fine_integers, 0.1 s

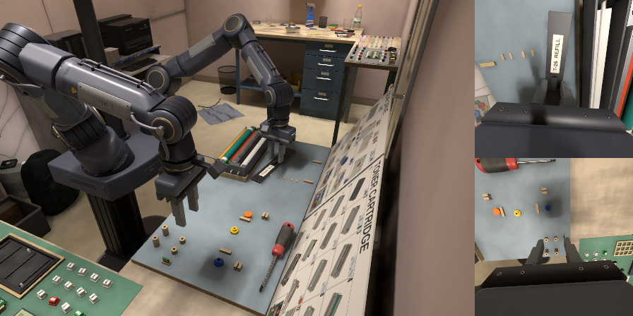R 502 -336 167, 0 0 -100, 0 -100 0, 40. L 551 123 45, 0 -1 -100, -98 21 0, 26. Base. Camera 818 -738 636, -36 75 -55, 91 42 -2
50245,-33628,16724,31387,31,21,4021,55106,12297,4541,19712,-24408,151,2633,0,0,0

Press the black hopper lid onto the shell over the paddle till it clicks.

50238,-33632,16728,31388,31,20,4021,55105,12367,3671,19703,-24406,160,2633,1,-4,0
